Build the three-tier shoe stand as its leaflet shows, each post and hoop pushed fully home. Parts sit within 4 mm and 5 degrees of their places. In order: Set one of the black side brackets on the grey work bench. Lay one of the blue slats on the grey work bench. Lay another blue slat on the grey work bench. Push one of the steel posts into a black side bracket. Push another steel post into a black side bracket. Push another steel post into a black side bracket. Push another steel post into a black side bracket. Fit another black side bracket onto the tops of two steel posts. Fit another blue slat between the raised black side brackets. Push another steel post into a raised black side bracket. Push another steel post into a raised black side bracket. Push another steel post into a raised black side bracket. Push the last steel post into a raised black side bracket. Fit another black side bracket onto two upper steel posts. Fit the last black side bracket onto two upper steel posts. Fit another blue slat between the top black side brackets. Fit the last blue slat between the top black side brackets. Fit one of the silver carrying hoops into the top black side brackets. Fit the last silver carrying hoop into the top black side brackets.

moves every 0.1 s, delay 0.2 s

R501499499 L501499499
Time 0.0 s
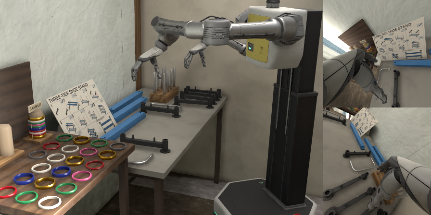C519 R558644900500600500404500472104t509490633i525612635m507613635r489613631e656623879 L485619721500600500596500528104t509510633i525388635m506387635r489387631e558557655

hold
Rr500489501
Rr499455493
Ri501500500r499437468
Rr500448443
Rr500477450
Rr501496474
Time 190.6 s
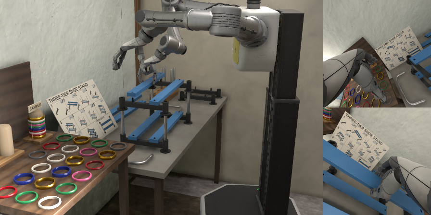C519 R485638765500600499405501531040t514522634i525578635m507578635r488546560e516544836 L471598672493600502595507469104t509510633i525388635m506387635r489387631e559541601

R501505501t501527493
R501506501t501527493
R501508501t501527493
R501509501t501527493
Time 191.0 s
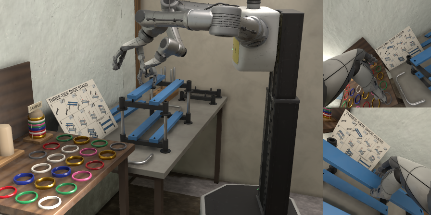C519 R485641765500600499405501531040t514522634i525578635m507578635r488546560e515546836 L471598672493600502595507469104t509510633i525388635m506387635r489387631e559541601

R501508501t501527493e498505495
R501506501t501527493
R501503501t501527493
Rt501527493
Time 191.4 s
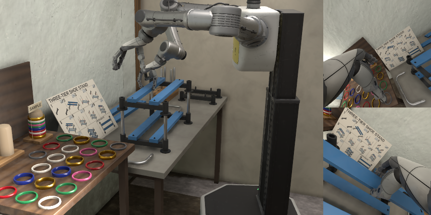C519 R485645765500600499405500531040t514522634i525578635m507578635r488546560e515548835 L471598672493600502595507469104t509510633i525388635m506387635r489387631e559541601

Rt501527493
Rt500527493
Rt500520495i499489498m500491498
Rt500507499i500496499m500497499
Rt500499500i500501500m500501500
hold
Ri500501500m500501500
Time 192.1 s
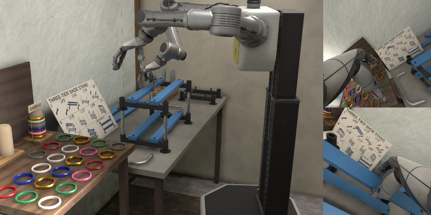C519 R485645765500600499405501531044t514520634i525580635m507580635r488546560e515549835 L471598672493600502595507469104t509510633i525388635m506387635r489387631e559541601

Rt500499500i500501500m500501500
Rt500498500i500503500m500503500
Rt499494500i500506500m500507500r500499503
Rt499493500i500508500m500508500r500499506
Rt499495500m500505500
Rt500498500r501499506
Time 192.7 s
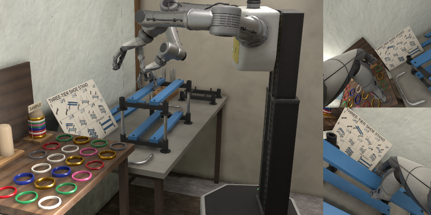C519 R485645766500600499405501531055t513515634i525586635m507586635r488545563e515549835 L471598672493600502595507469104t509510633i525388635m506387635r489387631e559541601

Rr501499505
Rr501498504
hold
Rr500500501
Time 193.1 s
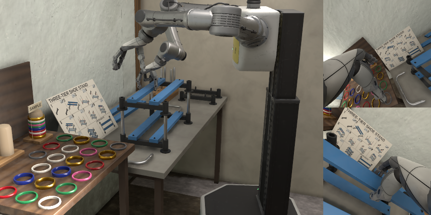C519 R485645765500600499405501531059t512513634i525588635m507588635r490544570e515549835 L471598672493600502595507469104t509510633i525388635m506387635r489387631e559541601

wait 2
R501488501
R502476502
R503469508
R505470517t500501500i500498500m500499500e512476518
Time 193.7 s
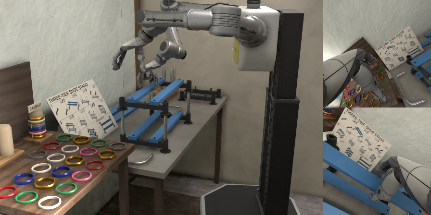C519 R485640766500600499405500531059t512513634i525588635m507588635r490544571e515545836 L471598672493600502595507469104t509510633i525388635m506387635r489387631e559541601

R507478532t501505500i500495500m500495500e517480527
R510489546500502500500t501508500i500492500m500492500e522489538
R511495553500505500500t502510500i500490500m500490500e525495542
R511499554500508499500t500501500i500499500m499500500e526498539
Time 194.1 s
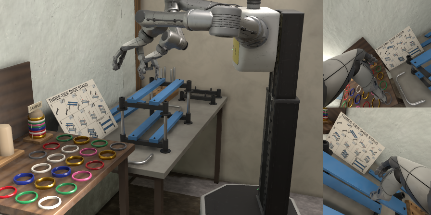C519 R487631778500600499405500532050t513517634i525584635m507583635r490544571e523537848 L471598672493600502595507469104t509510633i525388635m506387635r489387631e559541601

R511499552500510500500t500507498i500496499m499497499r500500499e527499536
R511500552501512500500t500500499i500498500m500499500r500499500e527499533
R511501552501513500500t501504500i500496500m500496500e528500531
R512502553501513499500i500497501m500496501r500500501e529500529
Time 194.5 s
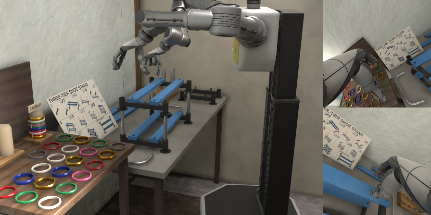C519 R492631803500600499412500547038t514524633i525577635m507578635r490543571e535537865 L471598672493600502595507469104t509510633i525388635m506387635r489387631e559541601

R511503553500514499500i500498500e530500527
R511503553500515500500t500504499i500497499m500498499e530500524
R511503552501516500500t501514497i499492498m500493498r500500497e529501522
R511503552501516500500t500499500i500501500m501500500r499500500e528501519
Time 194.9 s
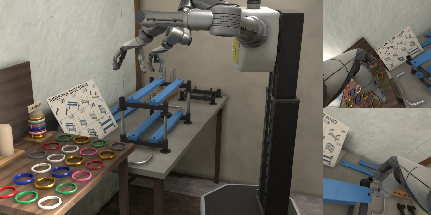C519 R496632826500600499424501565031t515527633i525573635m507574635r490544571e549536878 L471598673493600502595507469104t509510633i525388635m506387635r489387631e559541601

R512504552501517500500t500503500i500499500m500498500r500500499e528501518
R512504552500517500500t499494502i501504501m500504501r500500502e527501514
R511505551500517500500e525501512
R511505551501518500500r500500501e522501511
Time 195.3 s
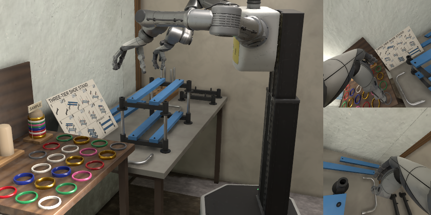C519 R500634846500600499440501580026t515530633i525572635m507572635r489543570e562536886 L471598673493600502595507469104t509510633i525388635m506387635r489387631e559541601

R512505552501518500500t500498500e522501510
R511505552501517500500e522505510
R512506551501517500500e521508509
R512506551501517500500
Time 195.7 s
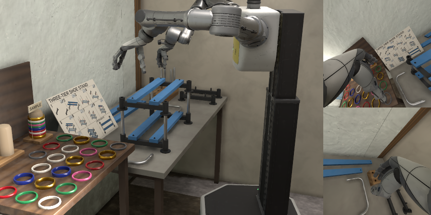C519 R505636868500600499463501593032t515527634i526574635m507575635r489543572e573537891 L471598673493600502595507469104t509510633i525388635m506387635r489387631e559541601

R511507551501517500500
R511507551501516500500
R512507551501515500500
R512507551501515500500
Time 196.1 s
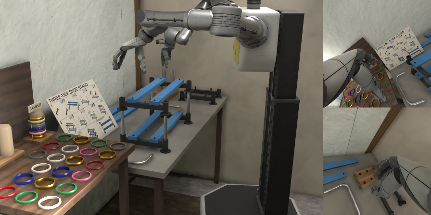C519 R509640890500600499487501599032t515526634i526574635m507575635r489543572e581539894 L471598673493600502595507469104t509510633i525388635m506387635r489387631e559541601

R512507550500514500500e502501501
R512508550501513500500e499500500
R511508549501512501500
R510509546501510501500
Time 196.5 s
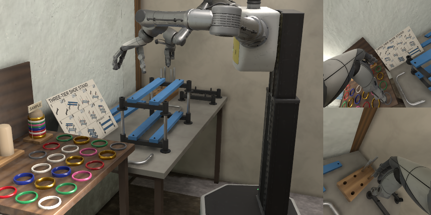C519 R514644912501600499508501600032t515526634i526574635m507575635r489543572e584540895 L471598673493600502595507469104t509510633i525388635m506387635r489387631e559541601

R509508540501508500500
R508508533501506500500
R506508524501505500500
R504507515501503500500
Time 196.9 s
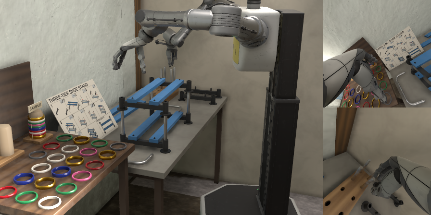C519 R518648932500600499521501598032t515526634i526574635m507575635r489543572e583542895 L471598673493600502595507469104t509510633i525388635m506387635r489387631e559541601

R503504507
R502501503
hold
hold
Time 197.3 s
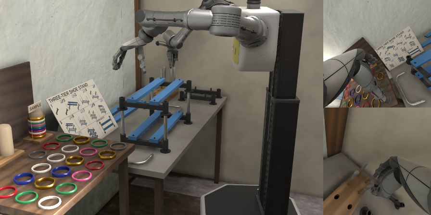C519 R518650935500600500523500597032t515526634i526574635m507575635r489543572e582544895 L471598673493600502595507469104t509510633i525388635m506387635r489387631e559541601

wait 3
R500499498
R500498497
R501498498
hold
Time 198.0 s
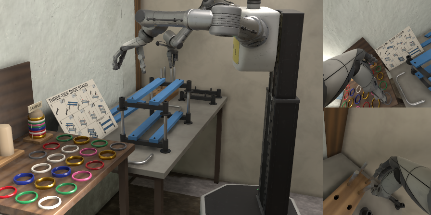C519 R518650934500600500523500597032t515526634i526574635m507575635r489543572e582544895 L471598673493600502595507469104t509510633i525388635m506387635r489387631e559541601

hold
R501509499500501500500
R501520499
R501528499e483513497
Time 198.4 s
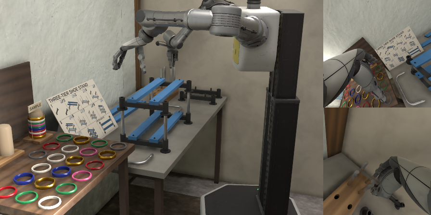C519 R518653934500600500524500597032t515526634i526574635m507575635r489543572e581545895 L471598673493600502595507469104t509510633i525388635m506387635r489387631e559541601

R501531500500500501500e485518498
R500532499e489523499
R502532499e488523498
R502528499
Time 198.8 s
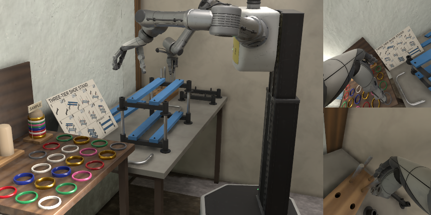C519 R518665934500600500524500597032t515526634i526574635m507575635r489543572e575552895 L471598673493600502595507469104t509510633i525388635m506387635r489387631e559541601

R501524499
R501518499
R501514499
R501507499500500501500
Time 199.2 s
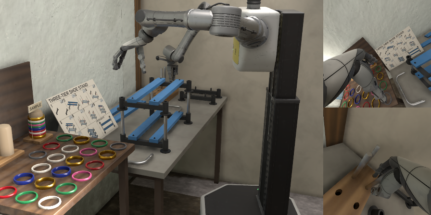C519 R518677934500600500524500597032t515526634i526574635m507575635r489543572e571560894 L471598673493600502595507469104t509510633i525388635m506387635r489387631e559541601

hold
hold
Rt500502500i500499500m500499500
Rt501505500i500495500m500495500
